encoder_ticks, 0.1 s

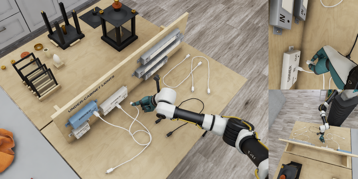R joints 3 49 82 43 -53 142, 495 -576 67, 87 24 -43, -24 -56 -80, 2, tips 17 35 124, 16 58 125, 7 46 62, -10 43 55, -22 42 51. Torso joints 428. Base. Camera 357 -1 1058, 14 -55 -82, -97 -23 0
2084,2608,2978,2538,1443,3660,2,17,35,124,16,58,125,7,46,62,-10,43,55,-22,42,51,428,0,0,2048

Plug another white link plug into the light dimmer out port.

2181,2560,2876,2514,1421,3621,0,18,52,117,19,41,118,7,45,62,-10,43,55,-21,41,51,428,0,0,2048
